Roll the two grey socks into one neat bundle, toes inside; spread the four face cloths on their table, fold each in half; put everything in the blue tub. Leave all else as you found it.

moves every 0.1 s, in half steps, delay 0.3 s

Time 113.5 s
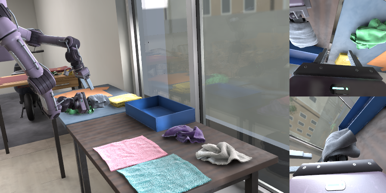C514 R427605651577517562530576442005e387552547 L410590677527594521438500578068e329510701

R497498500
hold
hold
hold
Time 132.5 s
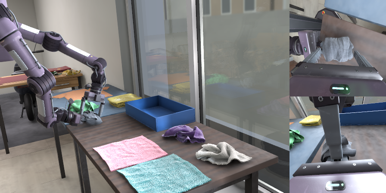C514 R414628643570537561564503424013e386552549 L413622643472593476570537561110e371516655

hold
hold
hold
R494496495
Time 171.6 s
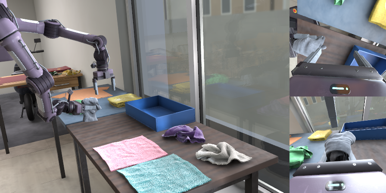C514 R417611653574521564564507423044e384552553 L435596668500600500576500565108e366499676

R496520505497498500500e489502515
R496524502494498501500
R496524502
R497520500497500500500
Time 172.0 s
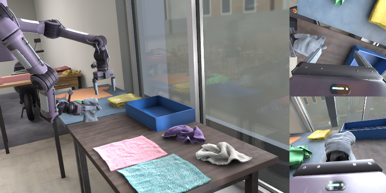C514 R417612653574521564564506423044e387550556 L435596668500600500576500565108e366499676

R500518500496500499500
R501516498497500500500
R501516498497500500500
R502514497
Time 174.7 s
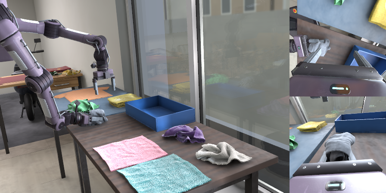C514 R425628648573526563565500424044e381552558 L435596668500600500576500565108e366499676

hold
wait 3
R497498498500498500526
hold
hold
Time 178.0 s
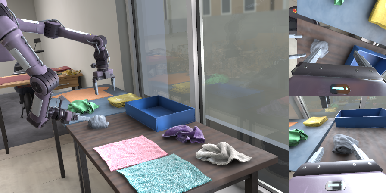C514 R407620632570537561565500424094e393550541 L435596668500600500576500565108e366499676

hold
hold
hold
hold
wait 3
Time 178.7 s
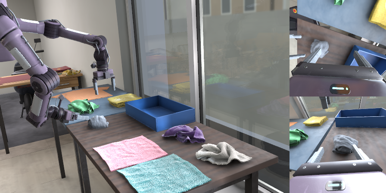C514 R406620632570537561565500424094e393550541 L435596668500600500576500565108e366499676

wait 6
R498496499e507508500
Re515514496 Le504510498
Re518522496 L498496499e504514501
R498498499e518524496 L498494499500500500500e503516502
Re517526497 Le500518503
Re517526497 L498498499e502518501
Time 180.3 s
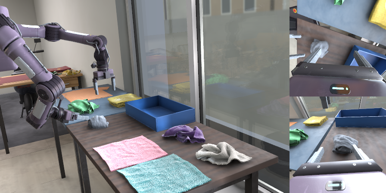C514 R406620632570538561565500424094e398558539 L435596668500600500576500565108e365504679

hold
hold
R496500505501498498483 L499510487500506500493e511500485
R492500511501496498466e492504497 L503524475500512500483e518500476
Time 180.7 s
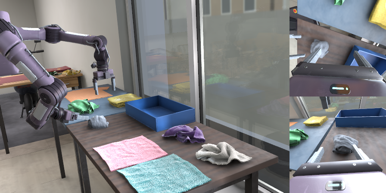C514 R406620632570538561565500424094e400561539 L435596668500600500576500565108e365506680

R491500513501494498500e490508493 L504528471500516500500e517506473
R492502511501494498460e494506495 L504526474500516500480
R493502513501494498460 L504526474500514500500
R492502514501494498460 L503526472500514500490
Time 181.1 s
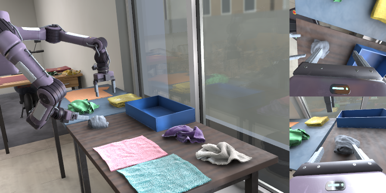C514 R405620634569537562567500426094e399562539 L436600665500600500580500561094e367506678

R493502513501496498460 L503526472500514500500
R493502513501496498460 L503526475501514498491
R492502514501494498460 L503526475501514498500
R495502514501494498460 L503526472500514500490
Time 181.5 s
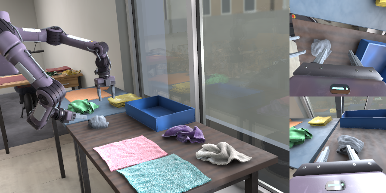C514 R404620637567535565570500429054e398563539 L437606659499600500586501551071e369509673

R498502513501496498466 L504524474500514500500
R501504516501496498480 L504526474500516500491
R505506516 L503526472498516499500
R511506518501498498493 L503524475498514499491
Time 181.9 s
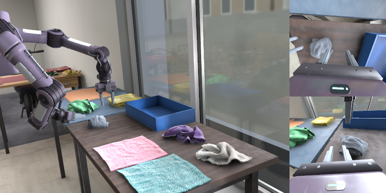C514 R403621640565534568573500431022e398563540 L438612653500600500591500541052e372512667

R514508522501496498500 L503524475501514498500
R517510525 L503526472501514498490
R522510524500496500500 L502526474500514500500
R524512525503496500495 L502524477500514500500
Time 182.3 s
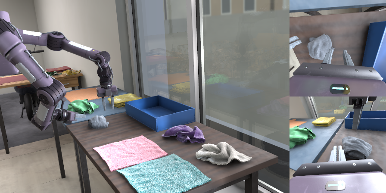C514 R405623644564533570574499433005e397563542 L440618648500600500595500530034e374516661

R528514526 L501512486
R527514527500496500500
R530514530
R530512527501498498500
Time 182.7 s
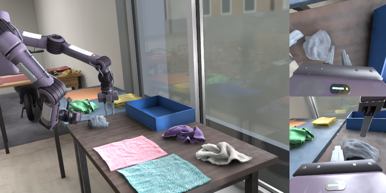C514 R411626650562531572576500435000e398562545 L441624642500600500598500520024e375520653

R517506515501498498500 L496498499
R505502504
hold
hold
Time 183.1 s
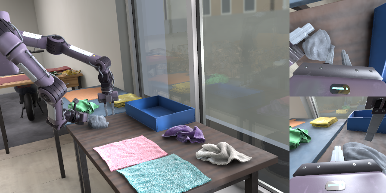C514 R417629656561531573577500436000e397562549 L441624642500600500598500520024e376520652

hold
hold
R497498500 L494498501
hold
L494498501
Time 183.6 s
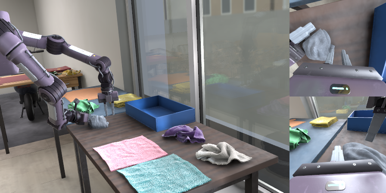C514 R418629656561531573577500436000e397562549 L441624642500600500598500520024e376520652

hold
hold
hold
L494508498501500498500
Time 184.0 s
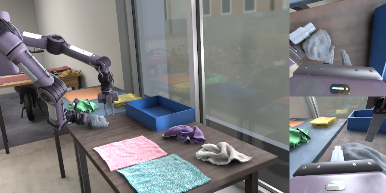C514 R418629656561531573577500436000e397562549 L441624643500600500598500520024e375520653

L494518498501500496500
L494522498501500496500
L494520498501500496500
L494518498501500496500
L496516499501500496500
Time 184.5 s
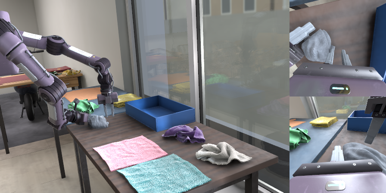C514 R418629656561531573577500436000e397562549 L441626642501600500598498520024e375521653

L494514498501500496500
L494512498501500496500
L496512499501500496500
L496510499
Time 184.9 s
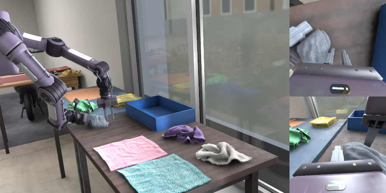C514 R418629656561531573577500436000e397562549 L441630642504600501598496521024e374524654

L496508499
L496508499
L496508499
L496504499
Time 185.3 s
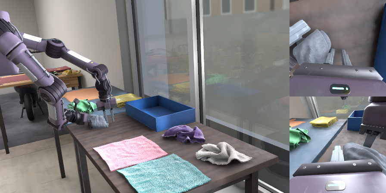C514 R418629656561531573577500436000e397562549 L440634642507600501598493520024e373525655

L496504499
hold
L496504499
hold
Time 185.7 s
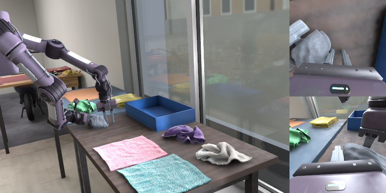C514 R418629656561531573577499436000e397562549 L440635642507600501598493521024e373526654

hold
L495504504500498500500
L493504510500496500500
L493504513500496500500
L492504514501496498500
L492504514501496498500
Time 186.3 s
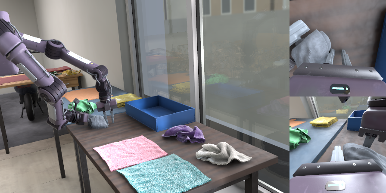C514 R418629656561531573577500436000e397562549 L440635642507600501598493521024e373526653

L493504517500496500500
L494504515502494501500
L492504514
L492504511501496498500
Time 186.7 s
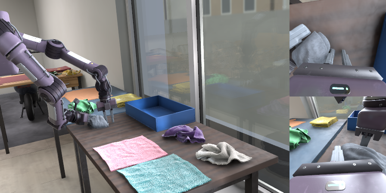C514 R418629656561531573577500436000e397562549 L440635644507600501597493524024e372526656

L492504514501494498500
L492504514
L493504517500496500500
L493504517500494500500
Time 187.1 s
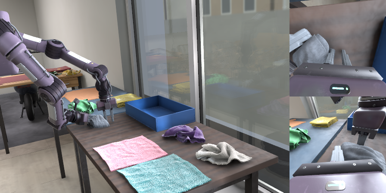C514 R418629656561531573577500436000e397562549 L439635647507600502596493528024e372526657

L493504513
L493504507503498500500
L494504505
hold
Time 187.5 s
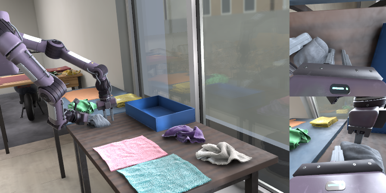C514 R418629656561531573577500436000e397562549 L439635650507600501595493531024e371526658

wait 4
L493504507500496500500
L489504512500492500500
L488504513500490500500
L488504513501490498500
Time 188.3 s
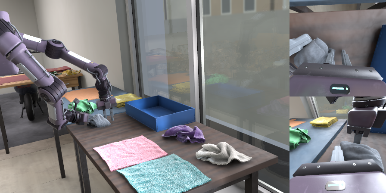C514 R418629656561531573577500436000e397562549 L439635650507600502595493532024e371526659

L487504511501490498500
L488504513502490501500
L489504512502490501500
L489504509500490500500
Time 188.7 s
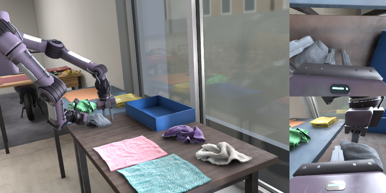C514 R418629656561531573577500436000e397562549 L438635652506600502592493538024e370526662

L487504511500490500500
L488504513503490500500
L488504513503490500500
L489504512500490500500
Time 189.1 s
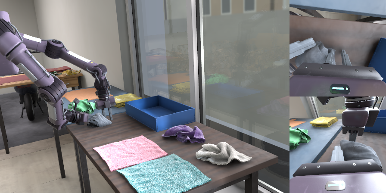C514 R418629656561531573577500436000e397562549 L436635655506600503589493545024e369527664

L491504509
hold
hold
hold
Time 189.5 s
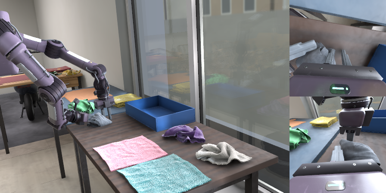C514 R418629656561531573577500436000e397562549 L435635657506600503585493552024e368527666

L496498502
L496492502e505492496
L499486502e506488499
R497498500 L502480501500500500513
R493498503 L502476501500498500500
R488496506 L502472501499496502525
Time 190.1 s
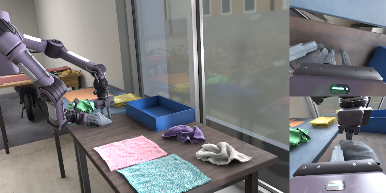C514 R418629656561531573577500436000e397562549 L434635658506600503585493553024e368526667

R485496507 L502470501
R484494505500500500512 L503466502499496502524
R482494497499502502500 L504462505498496503500
R483492490498506503524 L505460504498496503512
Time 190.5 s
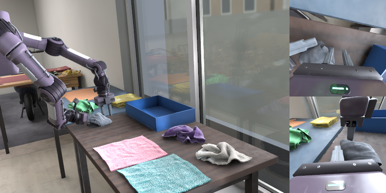C514 R417629657561531573577499436000e396562550 L435631658506600503584494553031e368523668

R485488484499508502500 L505456504
R482486480499508502530 L505454504500496503513
R479486475496508502500 L506450505499496504500
R477484471496508502513e506498492 L508446503498496503513
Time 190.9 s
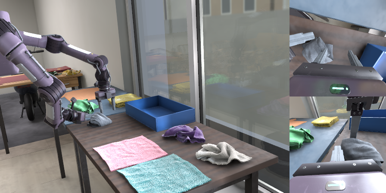C514 R413628657561532572576500436000e395562550 L437623659503600502583496556069e369519669

R476482465499506502500 L508442506499496502500
R477478461499506502512 L507444507499496502500
R474478454498508503500 L502464504499498502500
R474478454499508502500 L498488499
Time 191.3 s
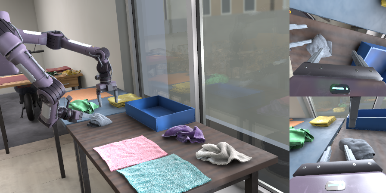C514 R409625652565535567572500430048e396563548 L439612661501600501581499558100e370514670

R487486471
R495494489500502500500
hold
R499500502
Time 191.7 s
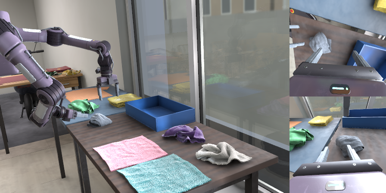C514 R404620642568537563568500427060e396563544 L440604662500600500580500560100e371510670

hold
hold
hold
L498498496
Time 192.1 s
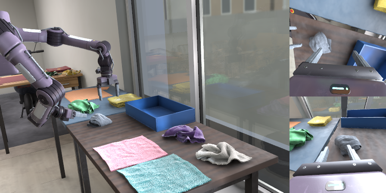C514 R403620641569537563567500426060e396563543 L440604662500600500580500560100e371510670

hold
L497498498
hold
hold
hold
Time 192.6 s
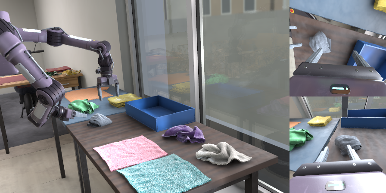C514 R403620641569537563567500426060e396563543 L441604661500600500580500560100e371510670

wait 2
B500495500
B500483500
B499468501
B499457501
B499450501
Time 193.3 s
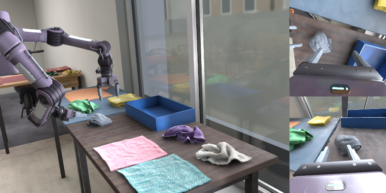C514 R404620641569537562567500426060e396563543 L441604661500600500580500560100e371510669

B499448501
B499453501
B499463501
B499475500
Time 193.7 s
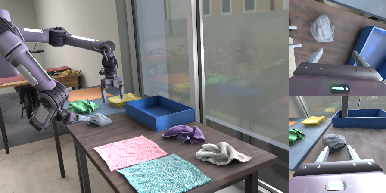C514 R411620625568537563568500426060e405563527 L448604645500600500580500560100e379510653

B499489500
R494498505498500499500
hold
hold
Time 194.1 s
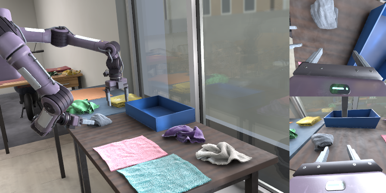C514 R419620609568537563568500427060e412563512 L457604629500600500580500560100e386510638

L499498494
hold
hold
hold
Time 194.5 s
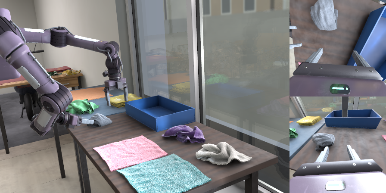C514 R418620611568537563568499427060e412563512 L455604631500600500580500560100e386510638

hold
hold
R504492491511504508500 L494498505500504500500
R510486480521508515497 L490498510500510500497
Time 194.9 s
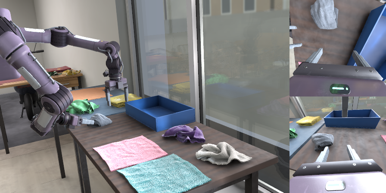C514 R419620609568537563568500427060e412563512 L456604630500600500580500560100e386510638

R513486475525510516500 L489498512500512500500
R512484477527510517500 L487498511500512500500
R512484477527510517500e504500464 L486500512500512500500
R512486477525510516500e501500464 L488500513500510500500
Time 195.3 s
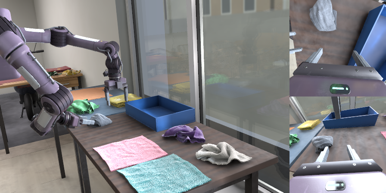C514 R420618608568536564565509425060e413563509 L455604631500600500582500557100e386510639

R511486478524508518500e497500463 L487500511500510500500
R511486478526508519497e492502460 L487498511500512500496
R512486477525510516500 L487498511500512500500
R511486478525510516500 L487500511500512500500
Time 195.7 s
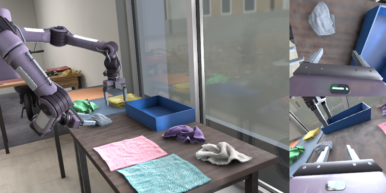C514 R423615603568533565557533425057e414563501 L453604634500600500587500550097e384509642

R511486478525510516500 L486500512500510500500
R510488480525508516500 L486500512500510500500
R511488478526508519500e494498471 L485500511500512500500
R511488478526510519496e486500468 L485500511500512500497
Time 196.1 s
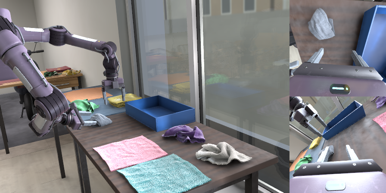C514 R426612598569529567545555430054e413563494 L451605637500600500591500542093e382509645

R511488478525510516500e487500473 L486500509500512500500
R510488480525510516495 L486500509500510500500
R510490480524510518500 L483502510500510500494
R512490479524510518496 L483502510501510498491
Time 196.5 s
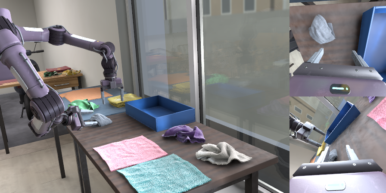C514 R429610593570525567530575441054e411563487 L448605640500600500595500532093e380508648

R511490481525508516500 L483502510501510498500
R510490480527508517500 L480500508500508500488
R511492478526510519500 L477502508500508500500
R510492480524510518497e484502478 L476502505500510500497
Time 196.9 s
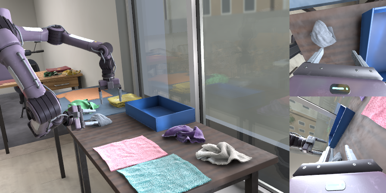C514 R432607588572522566515588455048e410562482 L445606642500600500597500525088e377507651

R510492480525510516500 L474502506500510500500
R507492480525508516500 L474502506500510500497
R510492480527506517500 L474504506500510500500
R511494481526506519500 L472504504500508500497
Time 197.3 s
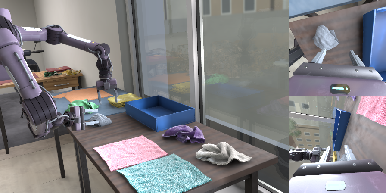C514 R435606584574519565499596473045e408562478 L440606644500600500598500518078e374507655

R511494481526504519500 L469504502500508500500
R510492480528504520500 L469504502500510500497
R510494480528504520500 L467504501500510500500
R509494481528504520500 L467506501500510500497
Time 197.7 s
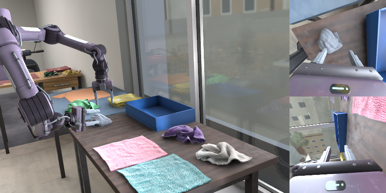C514 R437605580574516565486599491045e406561474 L435607645500600500599500512072e370506659

R509494481529504518500 L466506503500510500500
R510494480527504517500 L464506501500508500497
R510494480526504519500 L464506499500508500500
R510492483528504520500 L461506499500510500496
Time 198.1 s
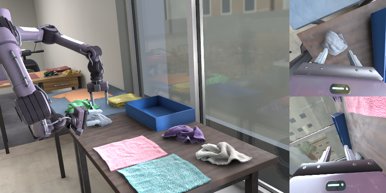C514 R440603576574514566469594516045e406558469 L428609646500600500600500503066e365506663

R510494483528504520500e506490492 L463506500500510500500e481494513
R509496481526504519497 L466506500500508500500
R509496481526504519500 L478502499
R509494481528504520500 L491500499499502502500
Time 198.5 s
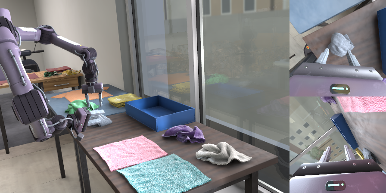C514 R442602572574511566457583535045e406557466 L420611646500600500600500496059e359506667

R509494481528504520500
R511496481529504518500
R509496481529504518500
R509496481526504519500
